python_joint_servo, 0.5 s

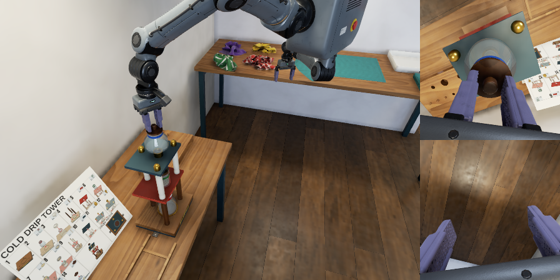R joints -6 -11 38 107 -39 -98 35, 329 -379 971, 0 0 -100, 58 82 0, 94. L joints 14 118 -53 97 -50 23 79, 236 693 1211, 0 0 -100, 16 99 0, 32. Torso joints 666. Base. Camera -444 1124 1763, 54 -57 -62, -73 -68 -1
right.servo_j([-0.100, -0.192, 0.663, 1.870, -0.679, -1.706, 0.607])
right.gripper.move(0.094)
left.servo_j([0.243, 2.063, -0.934, 1.689, -0.872, 0.406, 1.380])
left.gripper.move(0.032)
torso.move(0.666)
base.move(0.000, 0.000, 0.000)

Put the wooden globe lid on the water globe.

left.servo_j([0.254, 2.104, -0.915, 1.701, -0.899, 0.439, 1.376])
